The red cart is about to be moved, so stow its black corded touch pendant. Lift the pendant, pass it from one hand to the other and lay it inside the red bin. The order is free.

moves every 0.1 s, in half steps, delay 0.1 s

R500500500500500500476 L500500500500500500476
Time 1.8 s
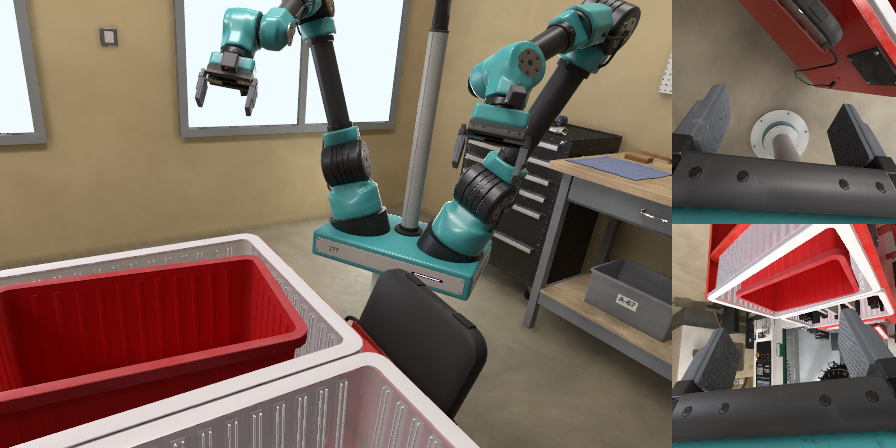C522 R444541508491578438600510498094 L570552455476585454407494537094

R502500499496498500500 L494504494500496500500
R503498498490496503500 L485508483503490501500
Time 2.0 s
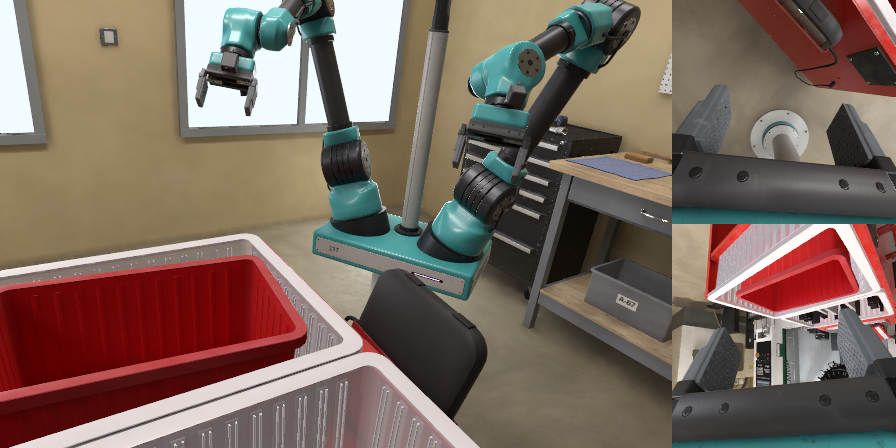C522 R444541508492577437600510499083 L570552455477585453407494536084

R509496495479490508500 L468518466505480501500
R515496491467484511500 L451530445508470502500
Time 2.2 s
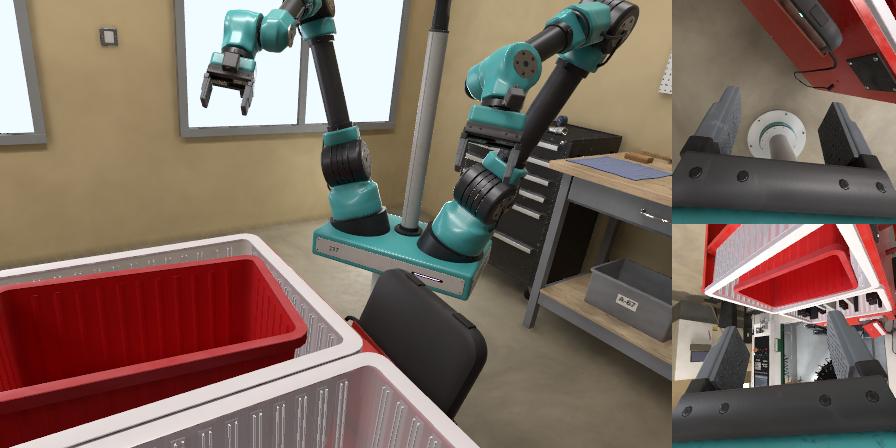C522 R445541508492572431599513501070 L567554451479586454405493529070

R517494490461482516500 L442542434508460505500
R520492490459482522500 L442546430505454509500
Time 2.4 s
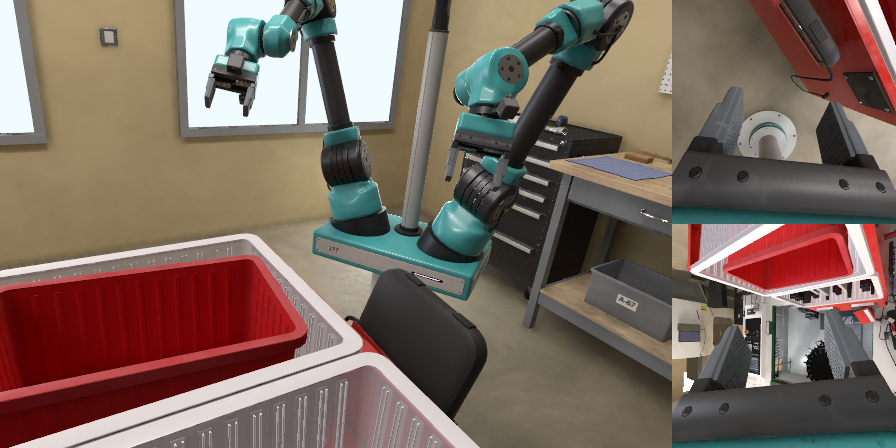C522 R447540506493561421598519506070 L560558444485588454402491515070

R516494492468486521500 L453540444502458508500
R509498495480494517500 L470528465501470506500
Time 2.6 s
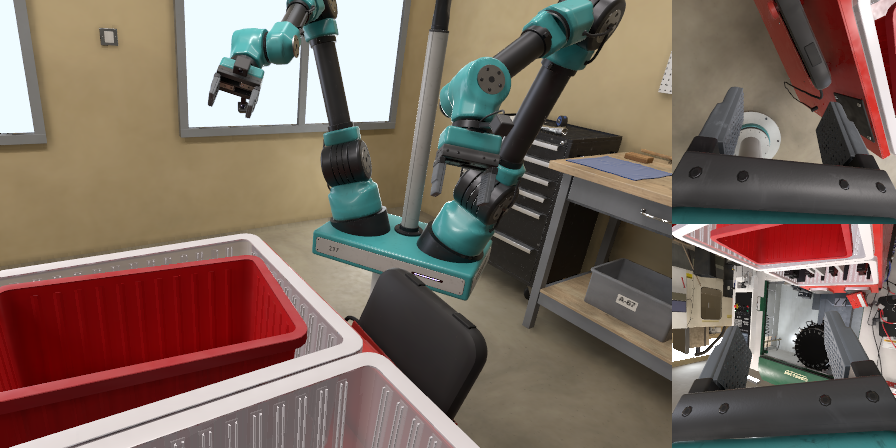C522 R449540506493549413596528508070 L555563438490588454401488498070

R508498498488496512500 L485518479499482505500
R506498499492496510500 L489516481499486505500
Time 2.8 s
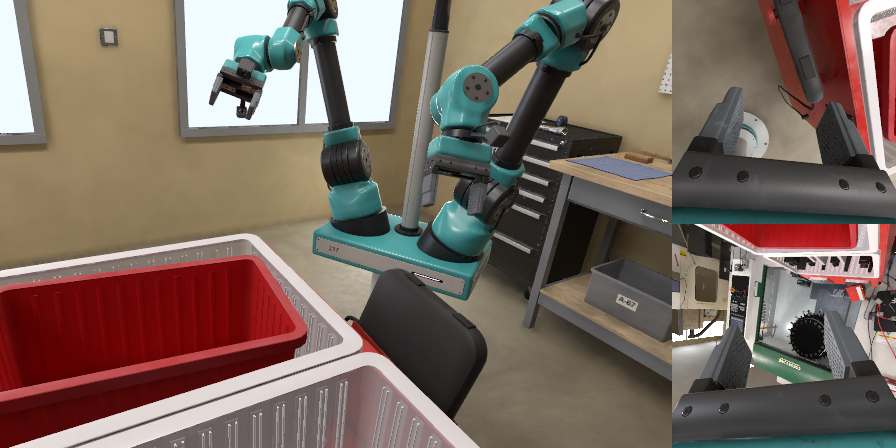C522 R449540505492545411594533508070 L553565435492588453401486491070

R506500499492496510500 L488516484500484504500
R507498496491498508500 L486514485499484503500
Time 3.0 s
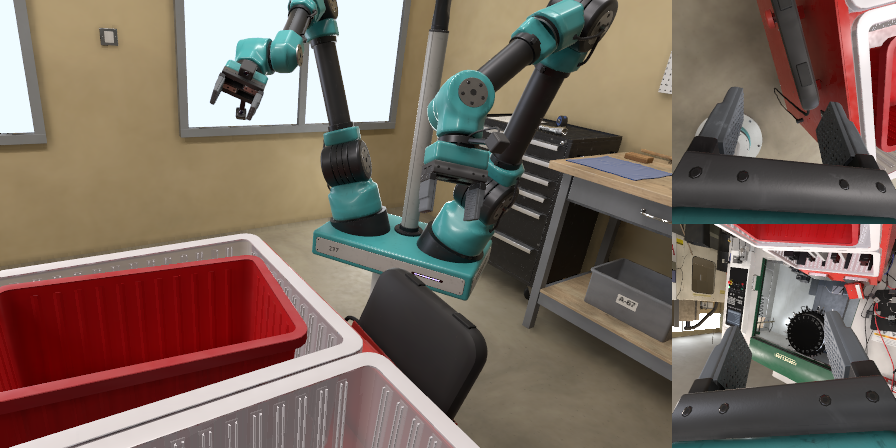C522 R450540505492542410593537508070 L552567433493588452402484485070

R509498495492498510500 L488516484499486503500
R510498497493498509500 L488516484500484504500
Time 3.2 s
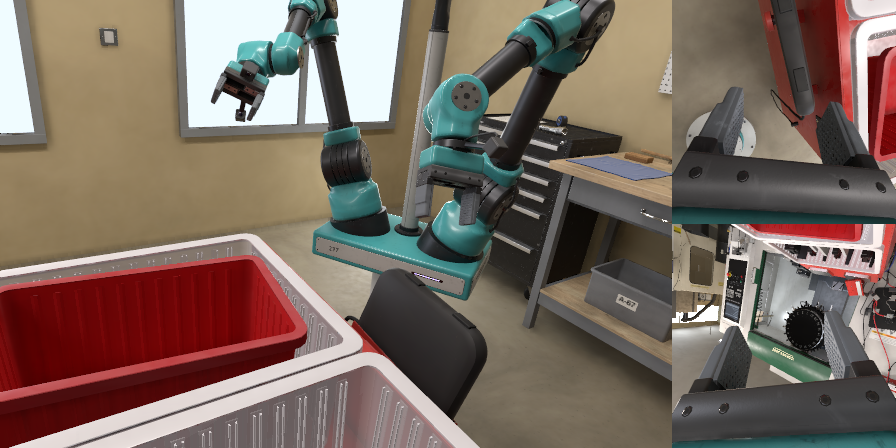C522 R451539505491538408591540508070 L550568432495588452404483480070

R514498496492498514500 L486522480499478505500
R518496494487498524500 L485536471496466509500
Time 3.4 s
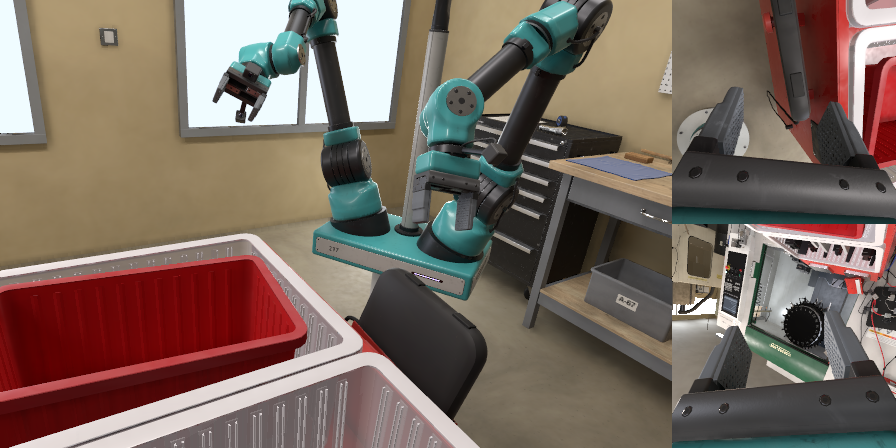C522 R452539505490535407589544507070 L549571430497587451406481472070

R523496491484498535500 L487550466497454514500
R525496492488498542500 L491546473498460513500
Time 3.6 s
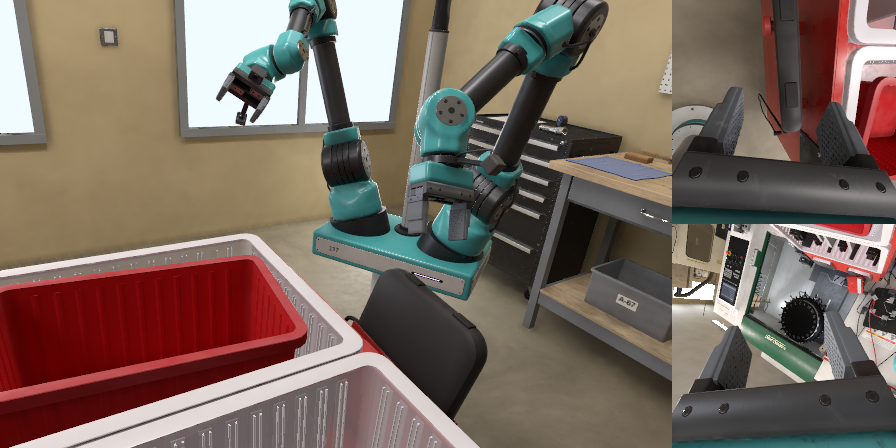C522 R454539504487528405583556505070 L547576426501587450413476456070

R528496493493498546500 L495532484498472508500
R530496492496498549500 L499518494498482504500
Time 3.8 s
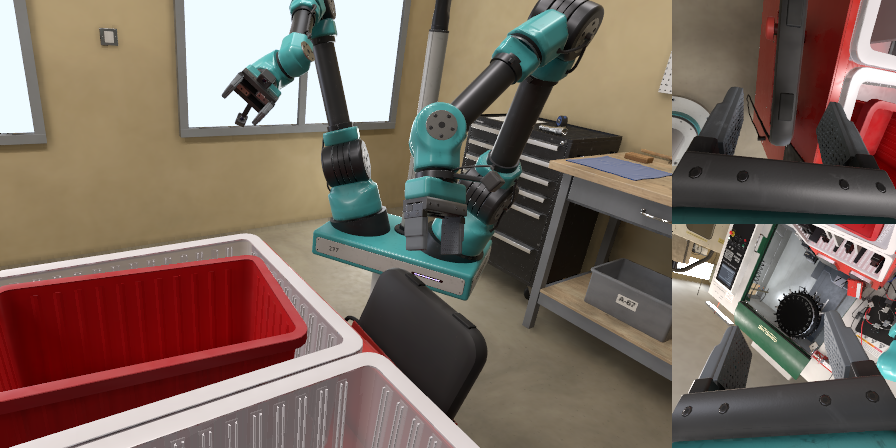C522 R456538503484523404575566503070 L547579424503587450418473449070

R532500490502498550500 L499508498
R533500489507498551500
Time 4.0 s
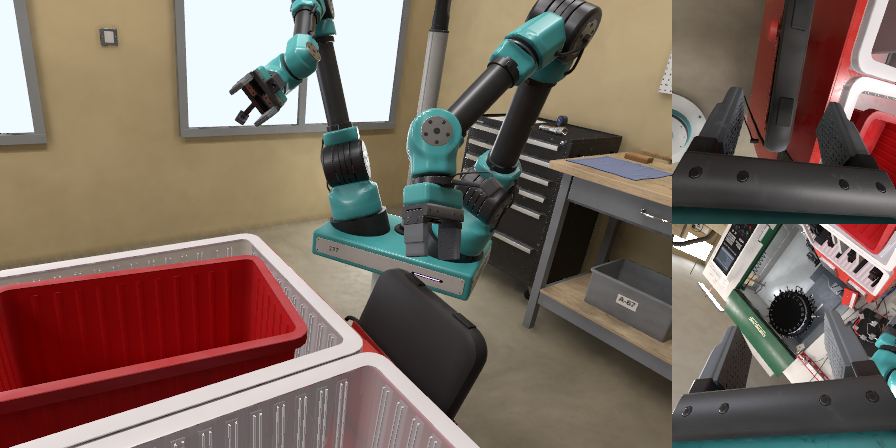C522 R460538502479519404557582503070 L547581424505586450421472445070

R535500488512498551500
R536500490518496550500
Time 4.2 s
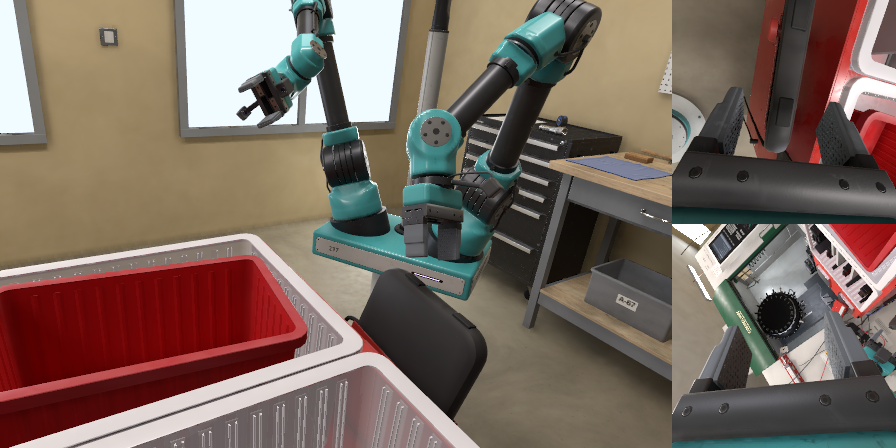C522 R464538501476518405540591507070 L547581424505586450421472445070

R534500491521496548500
R534502491523494547500
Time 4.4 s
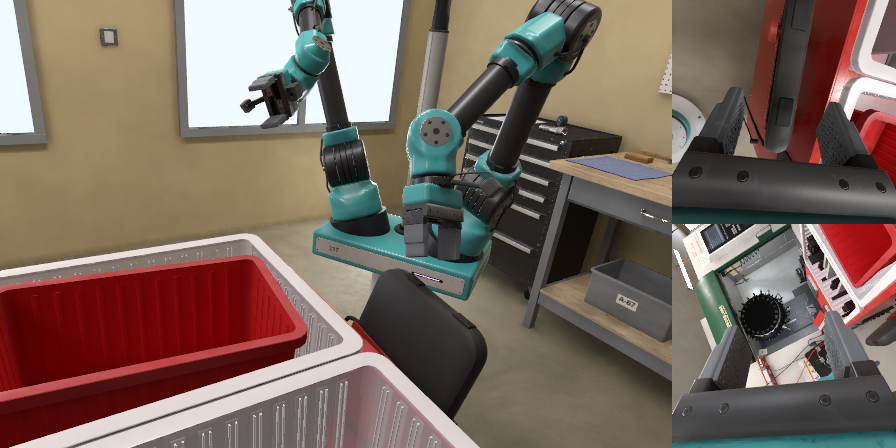C522 R468538500473521406523596515070 L547581424505586450421472445070

R536502490525492546500
R536502490527488545500
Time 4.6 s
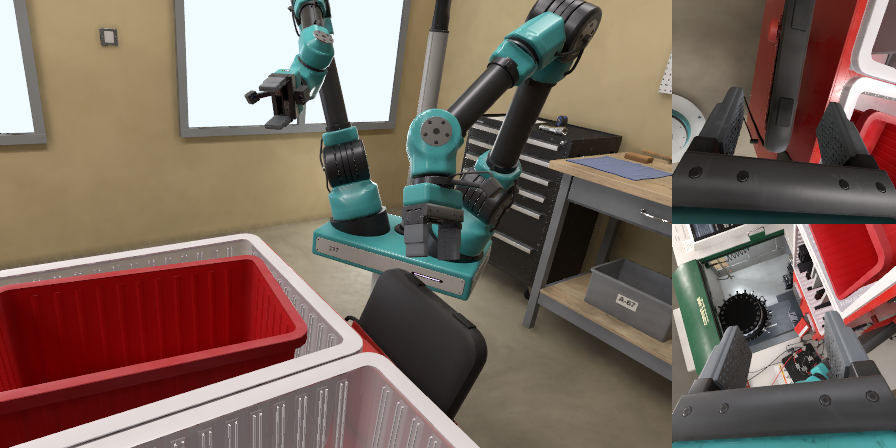C522 R471539499472524407510597522070 L547581424505586450421472445070

R536504490528486544500
R534502491526486540500
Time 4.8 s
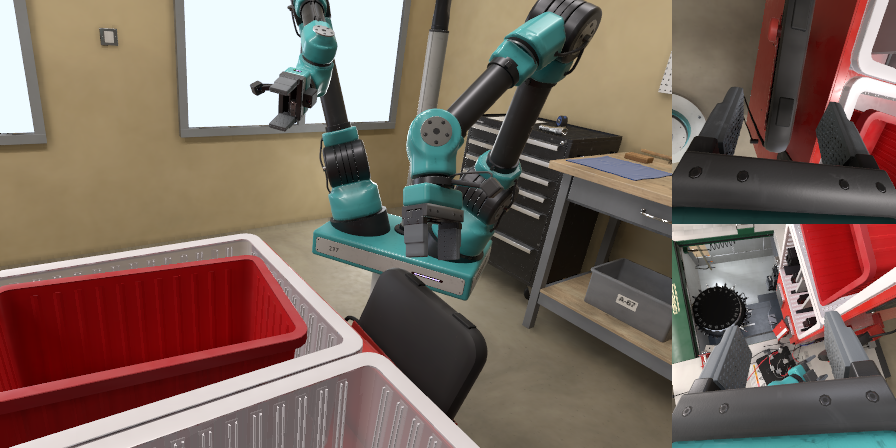C522 R475539498471529409493594532070 L547581424505586450421472445070

R534502491527484537500
R528502493523486531500
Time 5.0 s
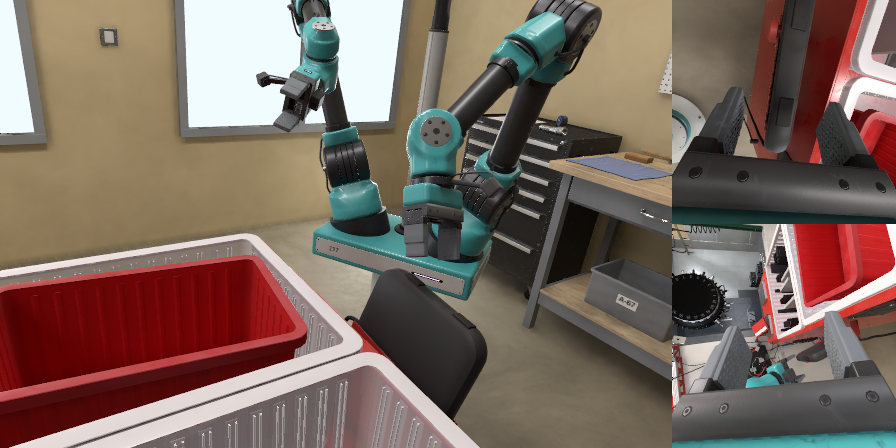C522 R479539497471535411474587543070 L547581424505586450421472445070

R519502496517488520500
R510502497
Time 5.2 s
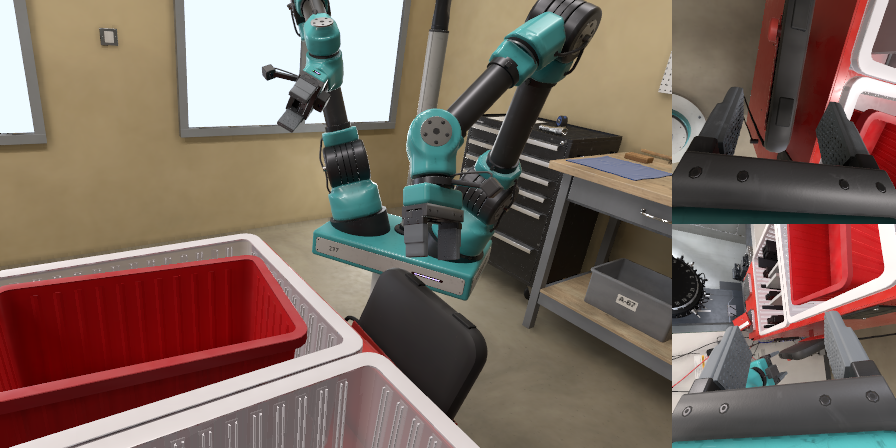C522 R482539496472539412465581547070 L547581424505586450421472445070

R502500499502498503500
R500500500
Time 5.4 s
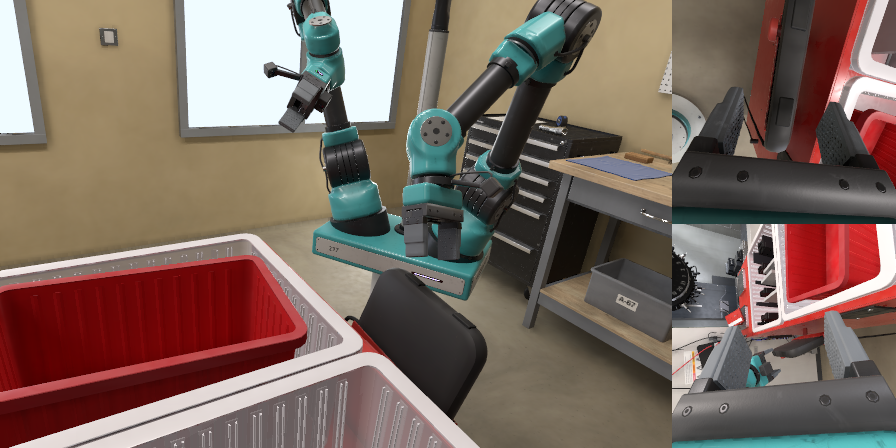C522 R482539496472539412464580547070 L547581424505586450421472445070

hold
hold
L498510497
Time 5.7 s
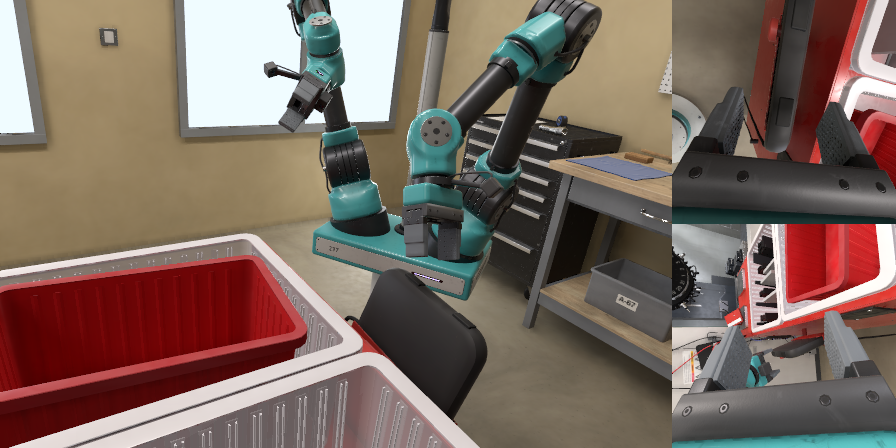C522 R482539496472539412463580547070 L547581424505586450421472445070

L495522491
L490544483
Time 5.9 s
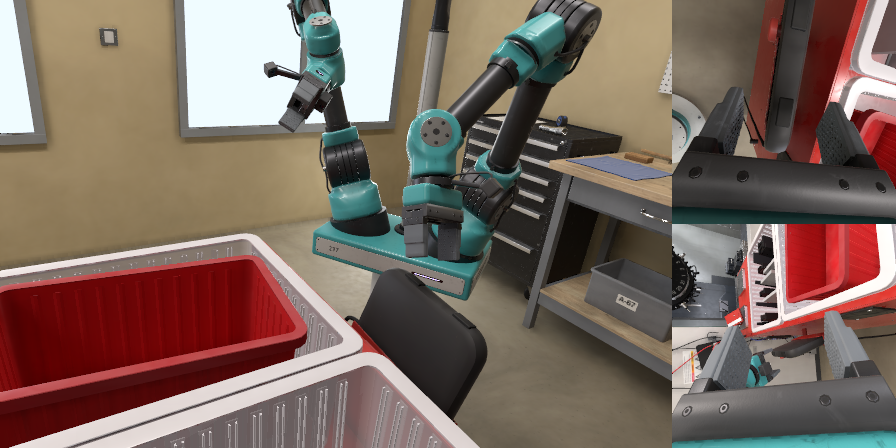C522 R482539496472539412464580547070 L546582423505586450421472445070

L485564474499500503480
L486570476
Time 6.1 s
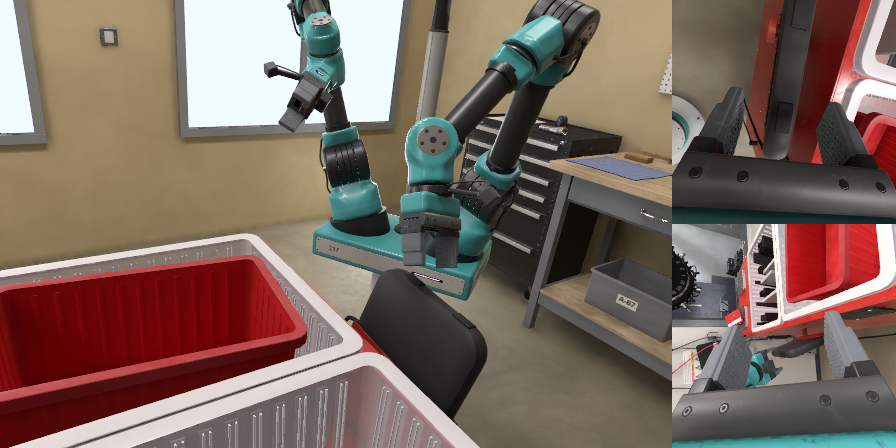C522 R482539496472539412464580547070 L545588421505586450421472445070

L490558483
L493540488
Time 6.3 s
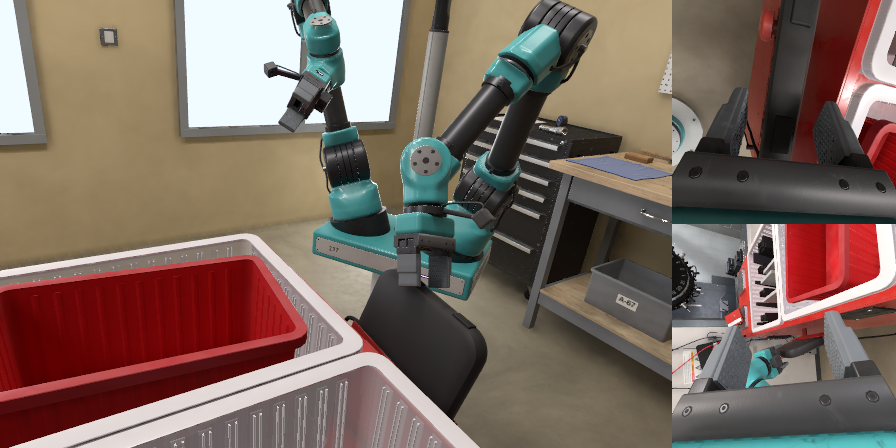C522 R482539496472539412464580547070 L543595419504586450422472445054

L496522493
L498510497
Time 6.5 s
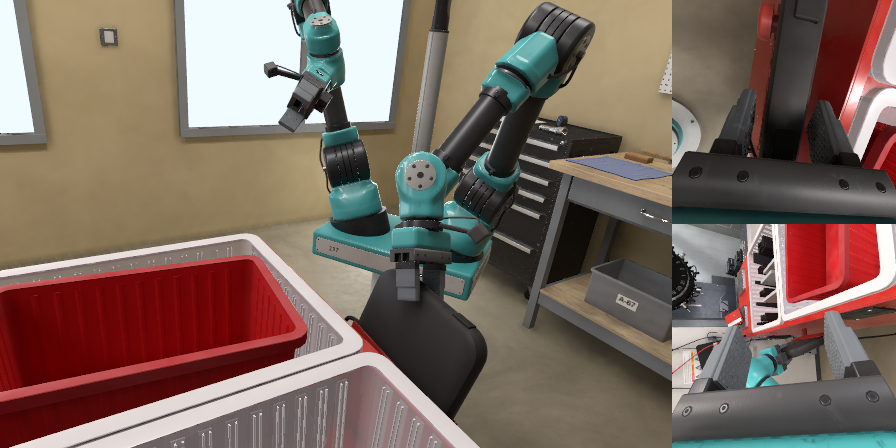C522 R482539496472539412464580547070 L543599417504586450422471445050

hold
hold
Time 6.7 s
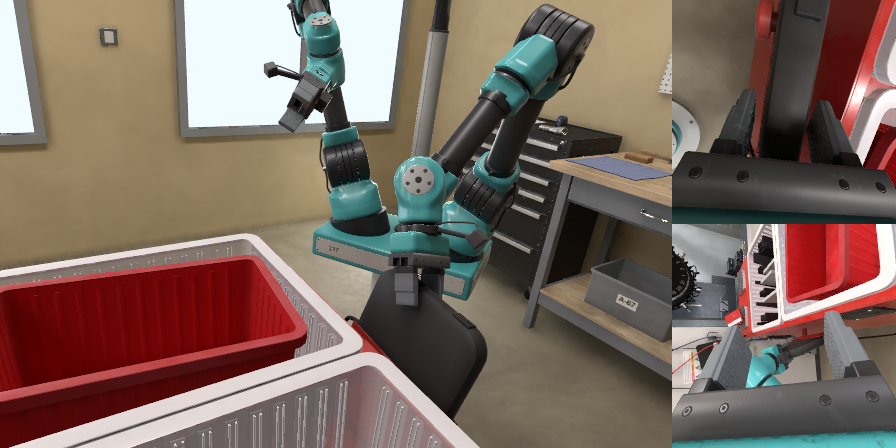C522 R482539496472539412464580547070 L543600417504586450422471445050

L500498500500500500460
L500500500500500500460
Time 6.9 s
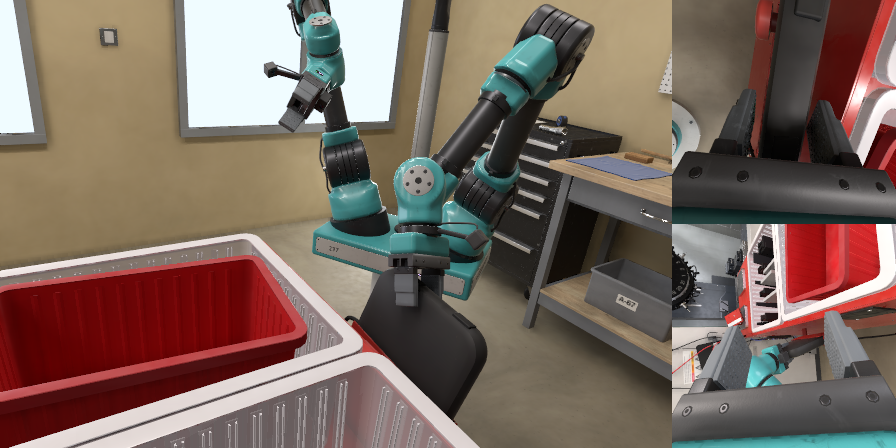C522 R482539496472539412464580547070 L543600417504586450422471445050

L500500500500500500460
L502500499500500500460
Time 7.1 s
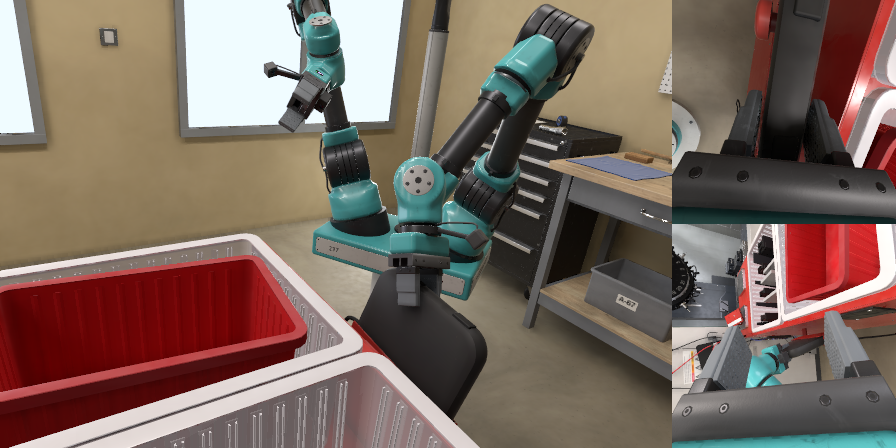C522 R482539496472539412464580547070 L543600417504586450422471445036

hold
L500500500
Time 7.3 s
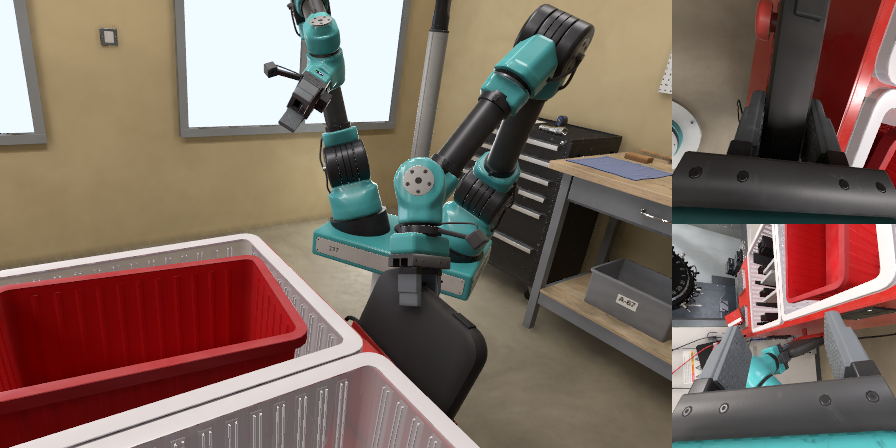C522 R482539496472539412464580547070 L543600417504586450421472445034

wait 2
R513498499502494508500 L503492501
R528498497505486516500 L505480501
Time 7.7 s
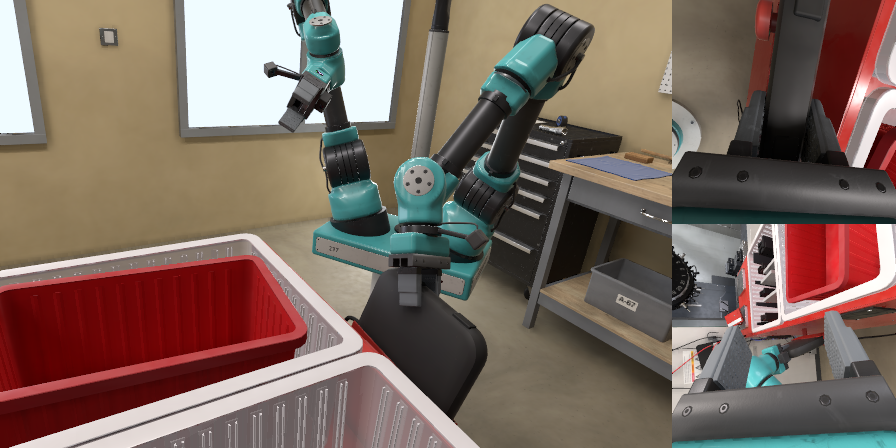C522 R483539496473539412461579547070 L543600417504586450421471445034

R550496494507476528500 L514454503
R568496492508466542500 L522424506
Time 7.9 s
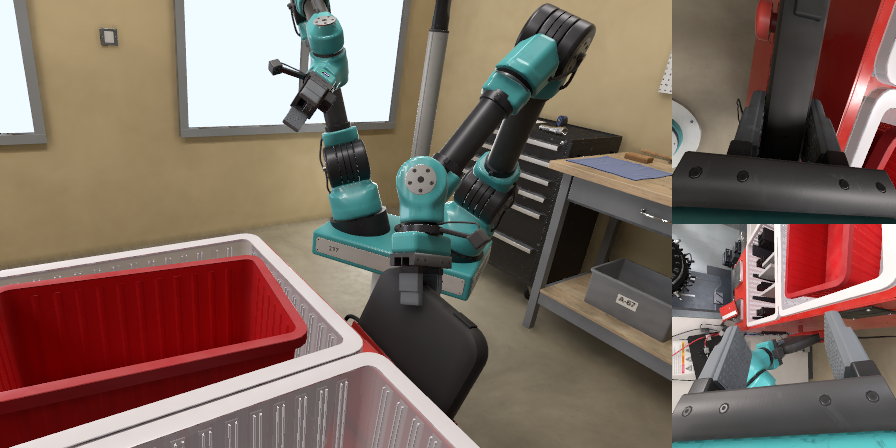C522 R488539495476539411450573546070 L544597417503587450421471445034

R575496490509462550500 L528402509
R573498486511462554500 L529384513497500499500
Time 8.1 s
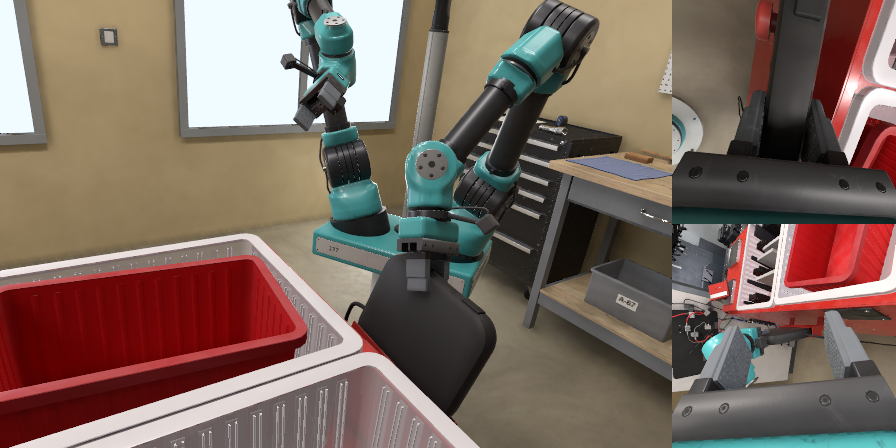C522 R496538494482538409431560539070 L547588418503587451421471445033

R569500482509462555500 L522388513501508509500
R563502481509462555500 L505404509502518522500
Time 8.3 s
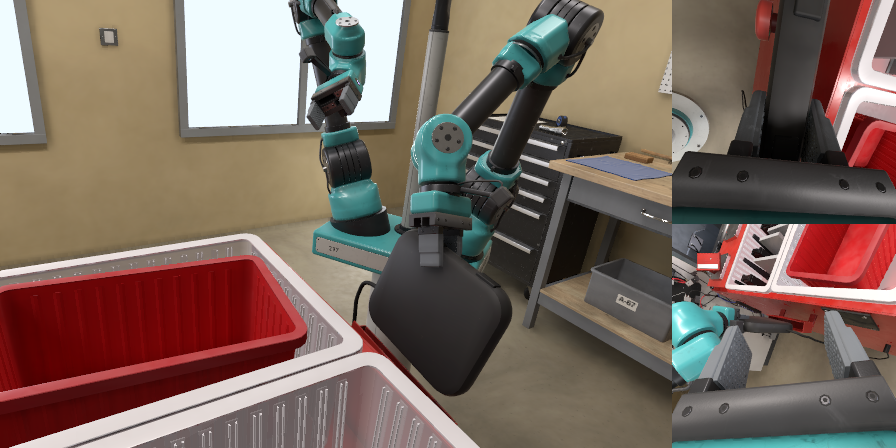C522 R502538493485538409418547533070 L549579420503588453421473445034

R560506476509464558500 L496422509504522526500
R555506474507466559500 L488430514504524526500
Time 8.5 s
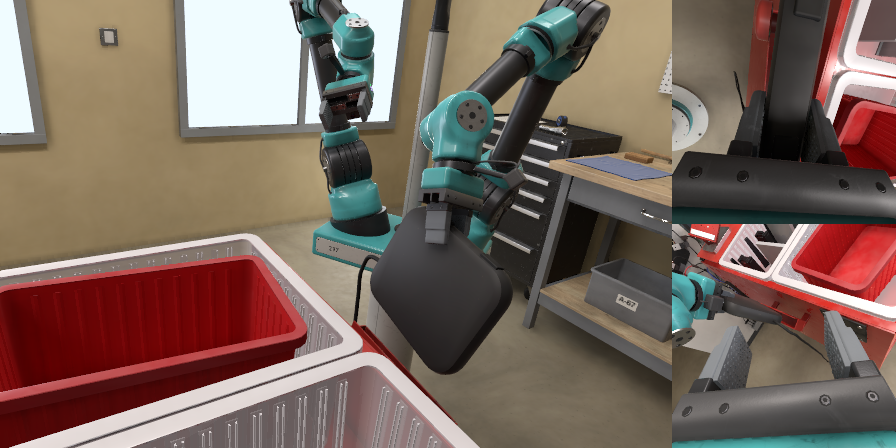C522 R510539490491539408404522519070 L549570421488590457419466452034

R545508471509468558500 L478434518503524528500
R537512469509468558500 L472438524503522528500
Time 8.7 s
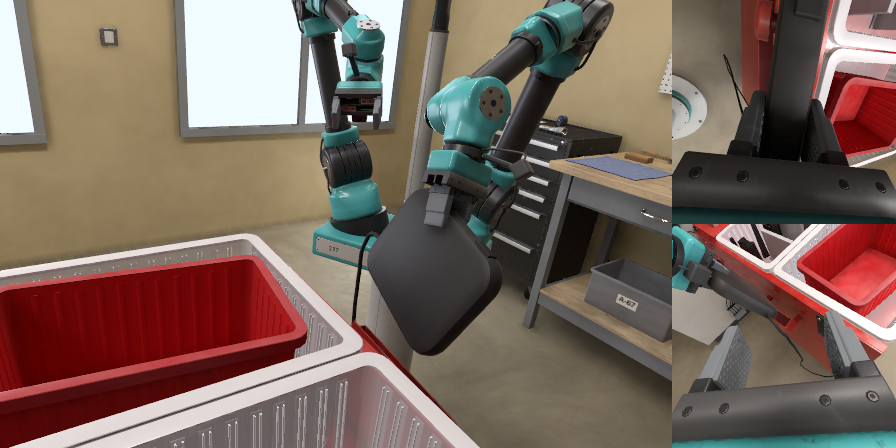C522 R515540487493540409400500508070 L547565423475589462418460459034

R532516464507468559500 L461440532506522529500
R527518463507470559500 L454442539506522529500
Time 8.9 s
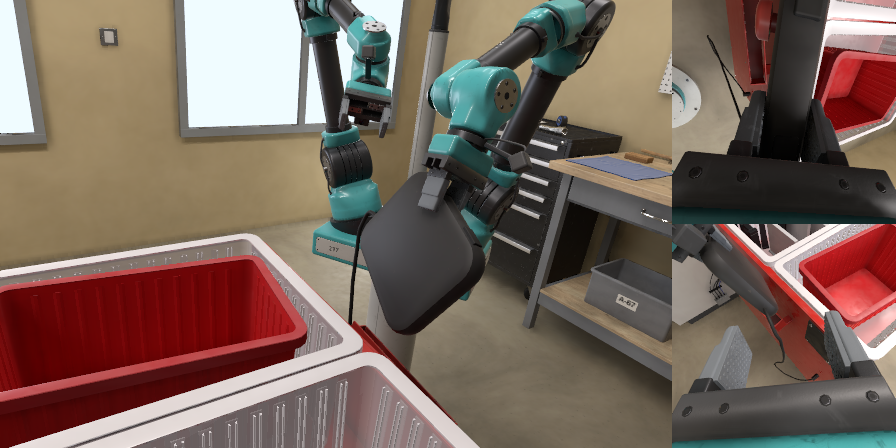C522 R519541483495541409403478496070 L543560427464588468419454464034

R518520459509472558500 L442446546506522529500
R510520459508474553500 L439454550505520527500
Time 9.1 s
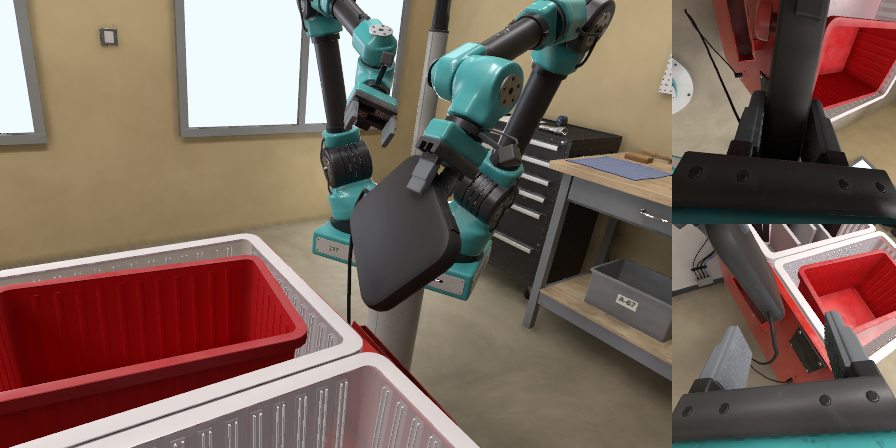C522 R521543480495543410409461487070 L539556431455585474420448469034

R504516467506482541500 L450464541503514521500
R502510480504490526500 L468472528502508515500
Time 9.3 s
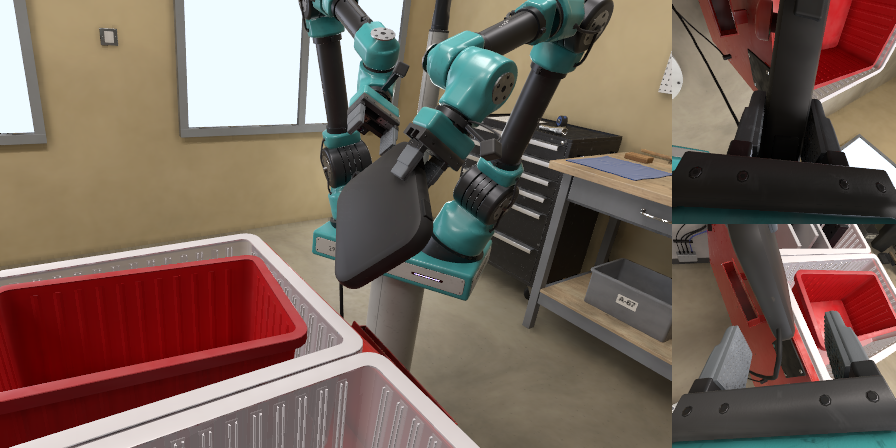C522 R522545475494545411421443477070 L531553437446582480422443474034

R499506491503494512500 L485480514
hold
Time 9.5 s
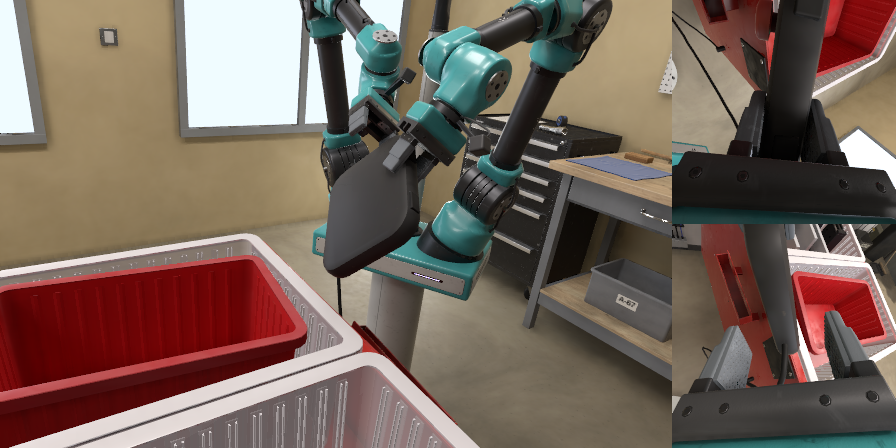C522 R522546473494545411425439474070 L529552439445581481423442475034

hold
L499490503502500511500
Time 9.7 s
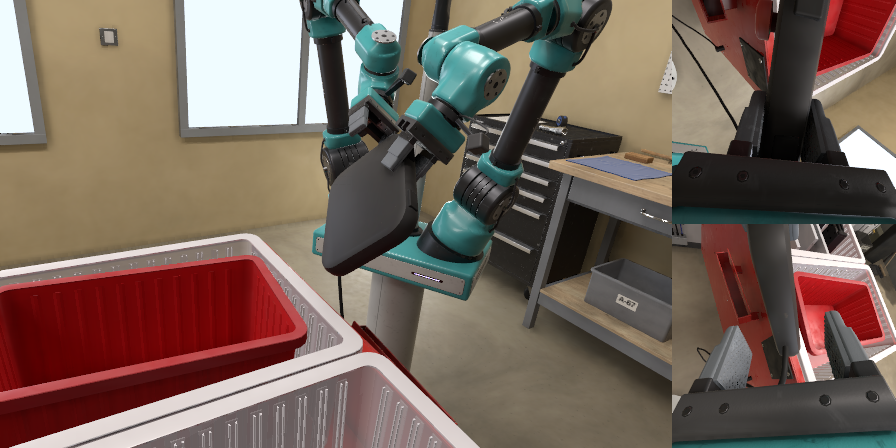C522 R522546473494545411425439474070 L530552438445581481423442475034

R500500500
L501490502503500510500
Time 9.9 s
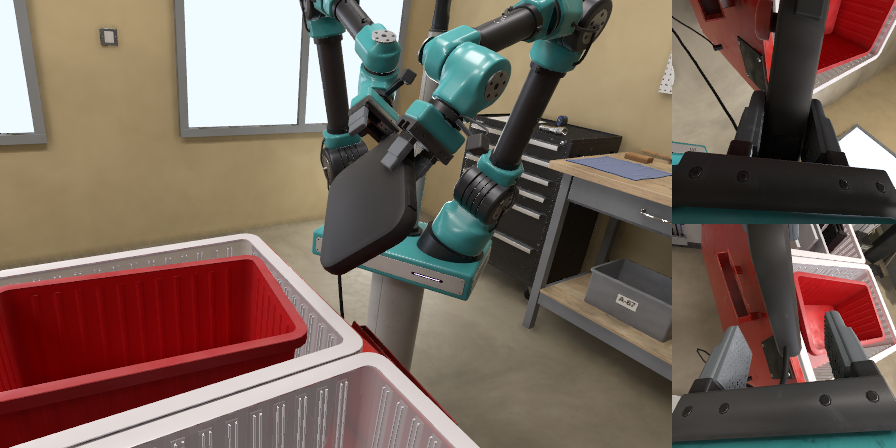C522 R522546473494545411425439474070 L529552439443580481424440475034

hold
hold
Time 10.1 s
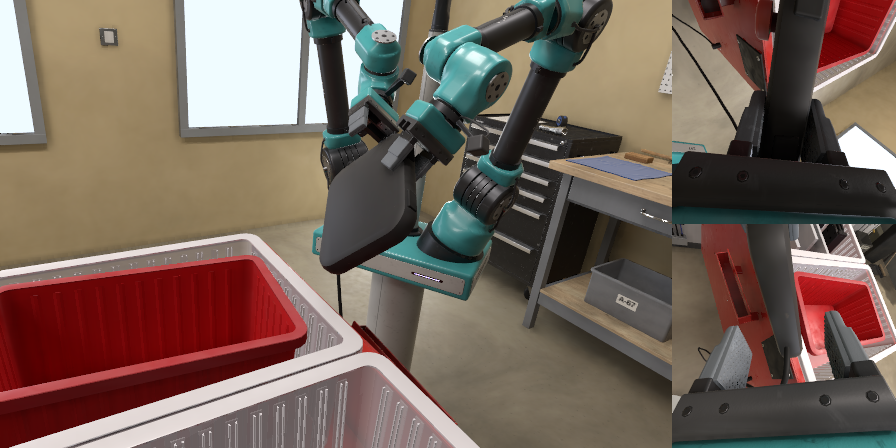C522 R522546473494545411425439474070 L529551438443580482424440475034

hold
L501490502
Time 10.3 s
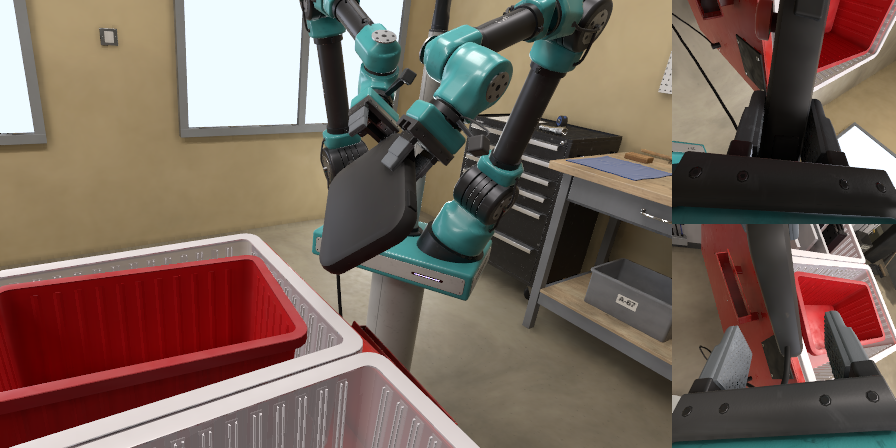C522 R522546473494545411425439474070 L529551438443580481424440475034

L501490502501500509500
L501490502
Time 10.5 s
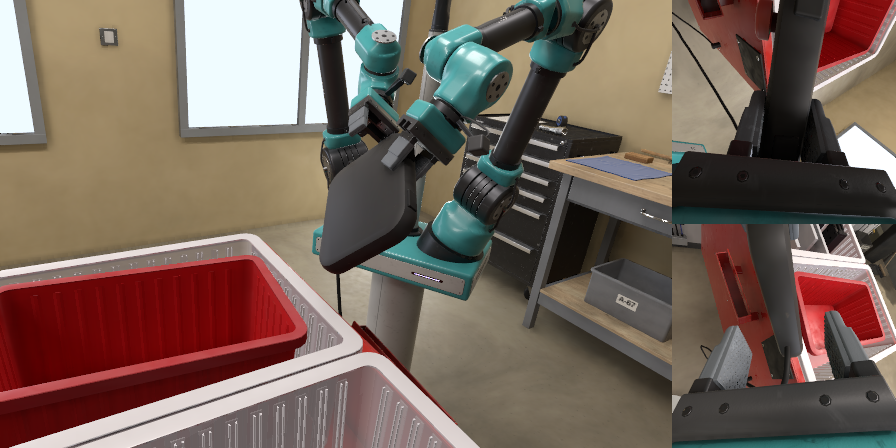C522 R522546473494545411425439474070 L529551438442579481425439475034

hold
hold
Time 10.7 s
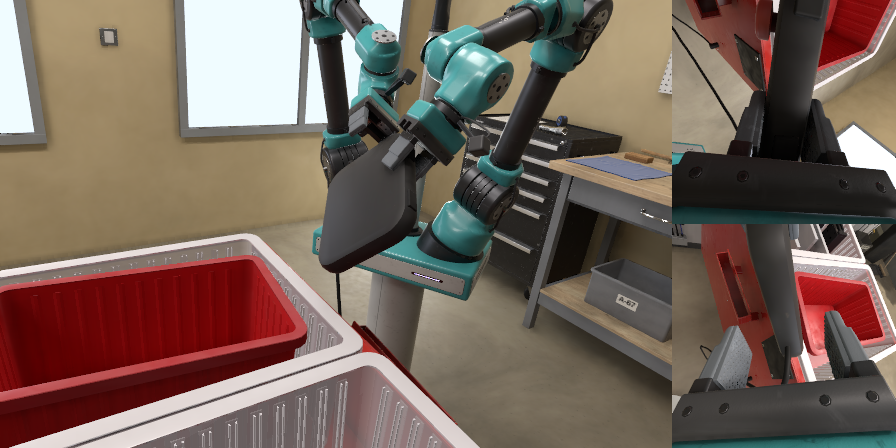C522 R522546473494545411425439474070 L529551438442579481425439475034

L499490503
hold
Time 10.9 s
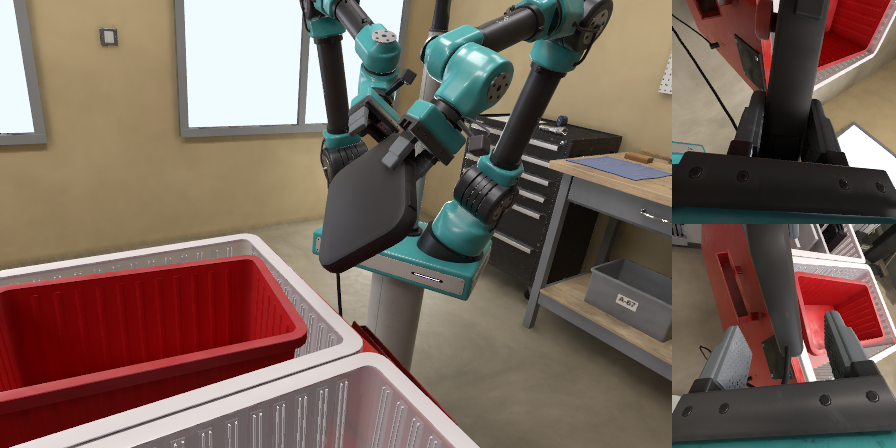C522 R522546473494545411425439474070 L529551439442579481425439475034

hold
R500506488
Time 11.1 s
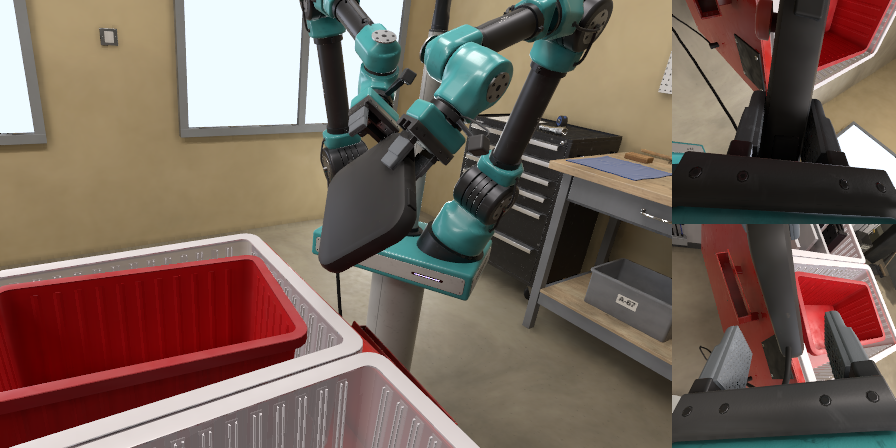C522 R522546473494545411425439474070 L529551439442579481425439475034

R500514472
R500526449
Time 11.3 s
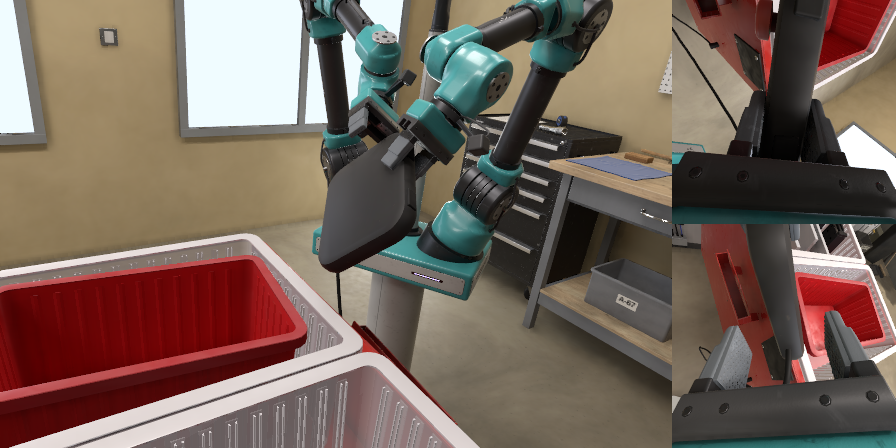C522 R522548470494545411425440474070 L529551439442579481425439475034

R499532436499500498480
R499532436
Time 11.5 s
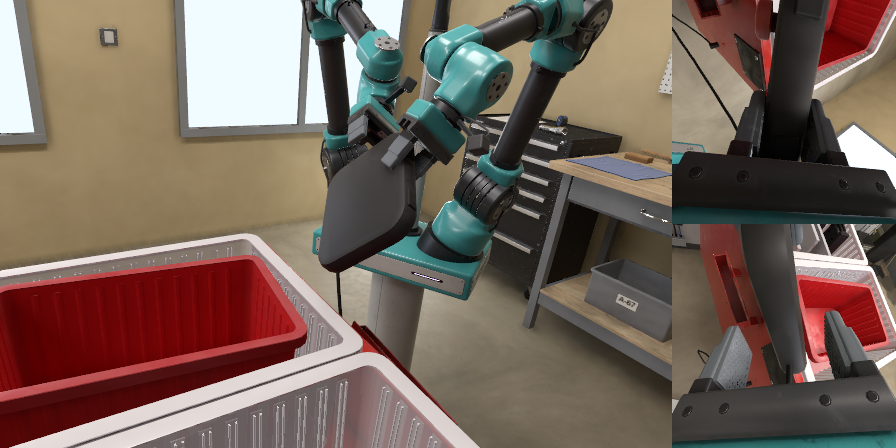C522 R521551463494545411424440474068 L529551439442579481425439475034

R500524449
R499514468
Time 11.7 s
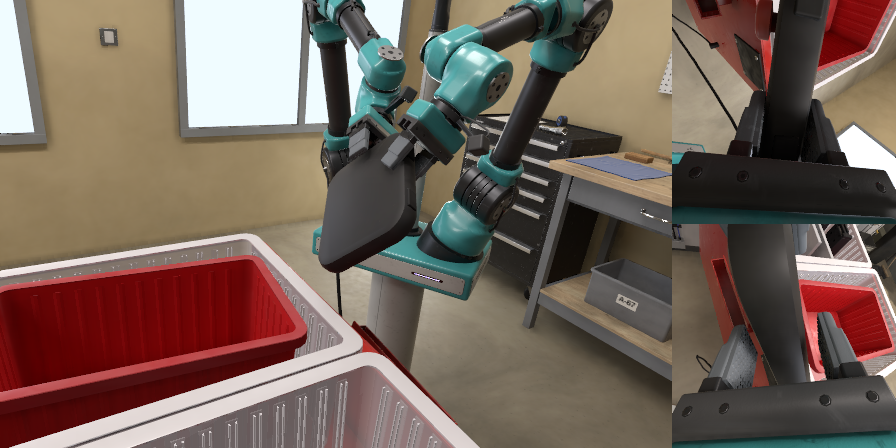C522 R521554457495545411424440474050 L529551439442579481425439475034

R500506484
hold
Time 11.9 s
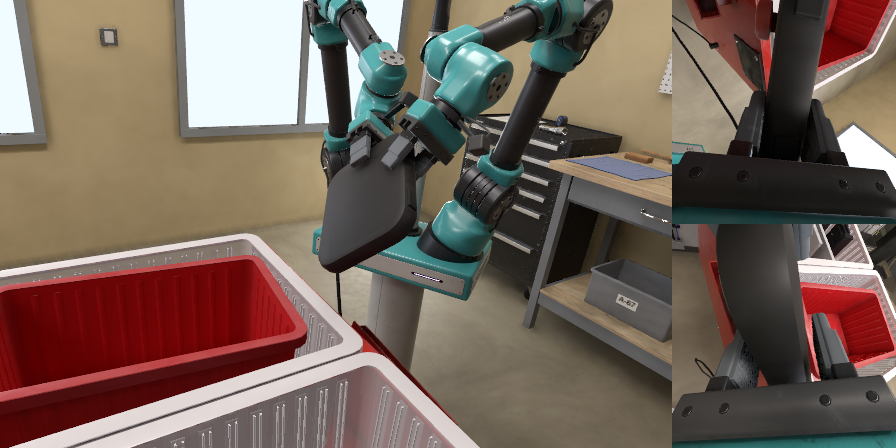C522 R521555456495545411424440474050 L529551438442579481425439475034

hold
hold
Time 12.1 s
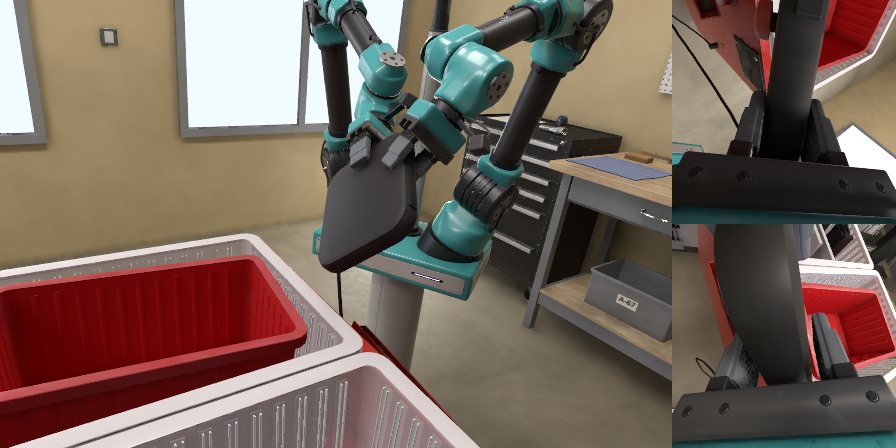C522 R521555455494545411424440474050 L529551438442579481425439474034

R502500499500500500460
R502500499500500500460
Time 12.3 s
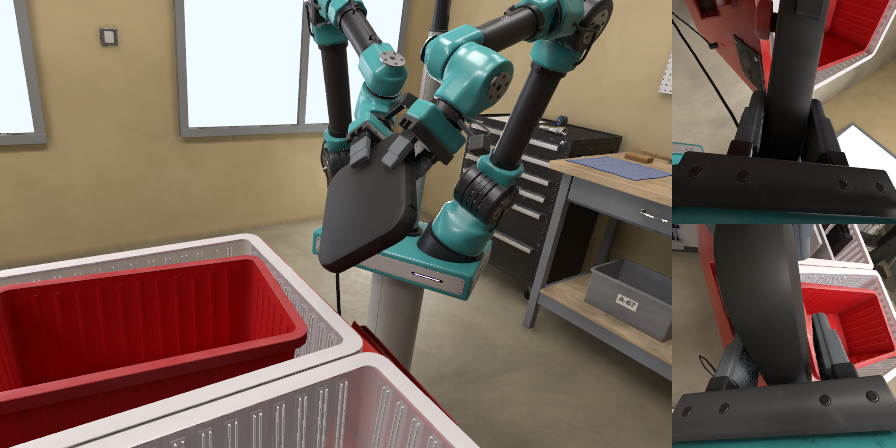C522 R521555455494545411424440474046 L529551438442579481425439474034

R502500499500500500460
R502498499500500500463
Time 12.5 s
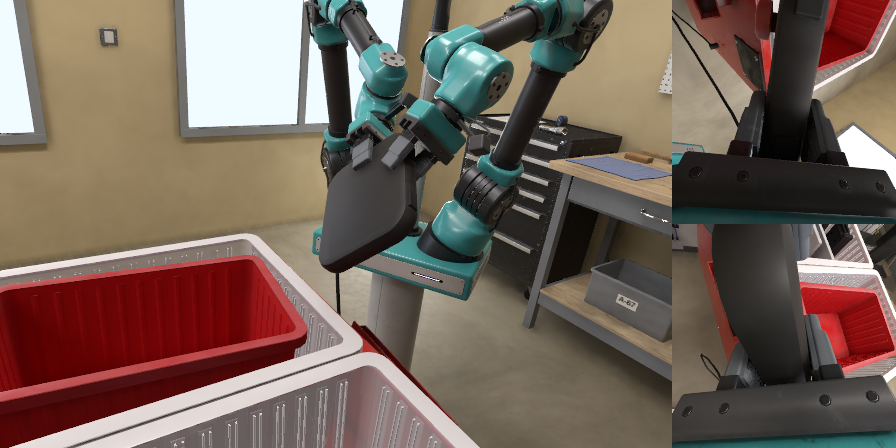C522 R521555455494545411424440475034 L530551438443580481424440475034

R502500499
R503500501500498500500
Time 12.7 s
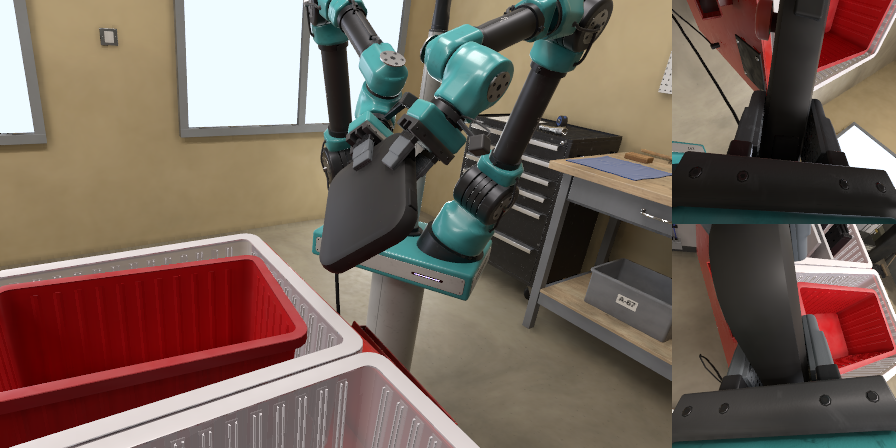C522 R521555455494545411424440475034 L530551438442580481425439475034

hold
hold
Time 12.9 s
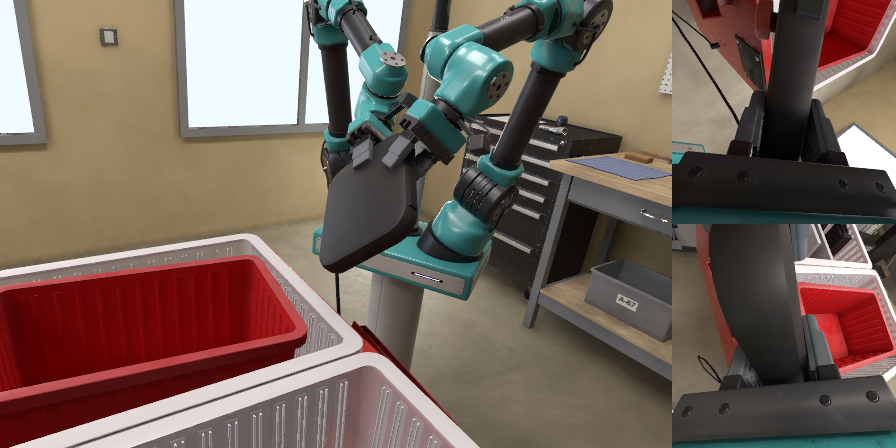C522 R521555455494545411424440475034 L530551438442580481425439475034

hold
hold
